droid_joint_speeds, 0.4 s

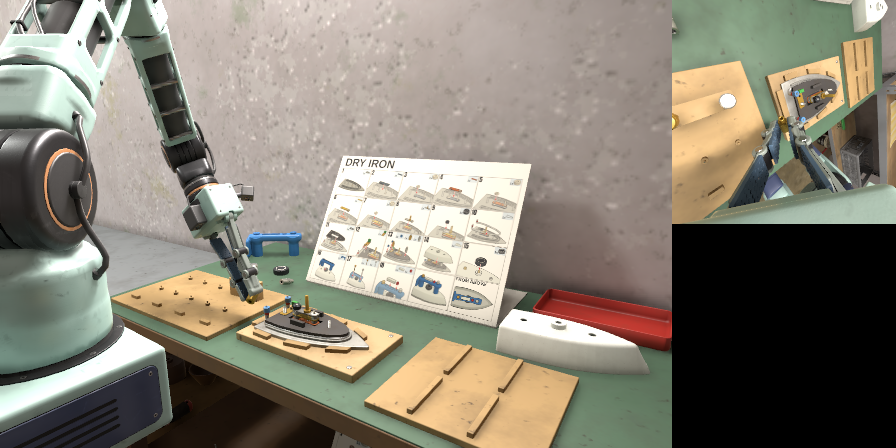R joints -38 38 1 107 -30 62 59, 401 139 909, 0 -57 -82, 2 -82 57, 15. Torso joints 368. Base. Camera -108 -480 1204, 75 62 -23, 63 -78 -2

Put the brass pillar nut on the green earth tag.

[-0.67, -0.08, -0.58, 0.47, -0.46, -0.36, 1.93, 1.00, 0.000, 0.000, 0.000, 0.000]
